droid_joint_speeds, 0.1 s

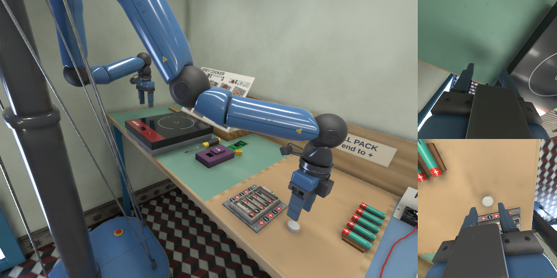R joints 58 26 62 0 -87 36, 349 -643 922, 0 -1 -100, -100 7 0, 48. L joints 11 -11 116 0 -106 4, 359 271 973, 0 0 -100, 26 -96 0, 60. Torso joints 845. Base. Camera -108 -770 1295, 61 66 -43, 76 -65 7

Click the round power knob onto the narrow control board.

[0.00, -0.03, 0.06, 0.00, -0.03, 0.00, 0.49, 0.02, -0.01, 0.00, 0.01, 0.00, -0.02, 0.36, 0.000, 0.000, 0.000, 0.00]
